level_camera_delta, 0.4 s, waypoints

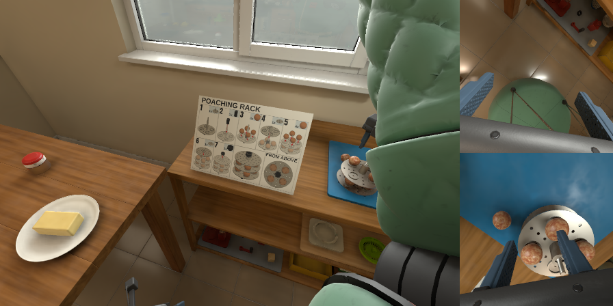R 514 504 564, 0 100 0, 56 0 -83, 54. L -200 747 132, 12 93 35, 97 -18 14, 110. Base. Camera 1439, 0 68 74, 100 0 0

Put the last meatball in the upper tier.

R477548562499461500500 L500500501 B500500500
